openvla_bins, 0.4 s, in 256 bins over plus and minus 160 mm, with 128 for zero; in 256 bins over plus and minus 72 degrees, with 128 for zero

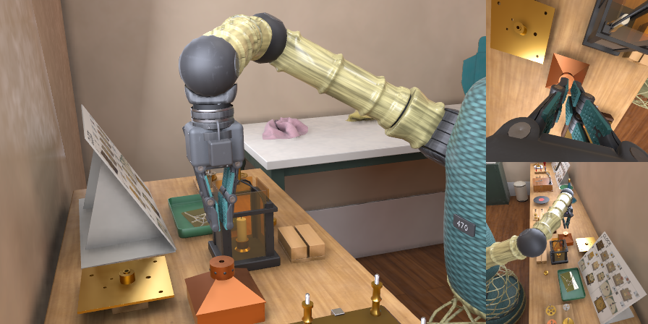R -38 83 753, 4 96 28, 96 -12 25, 8. Camera 462, -4 -96 -28

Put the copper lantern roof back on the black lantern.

128 133 128 128 128 128 20
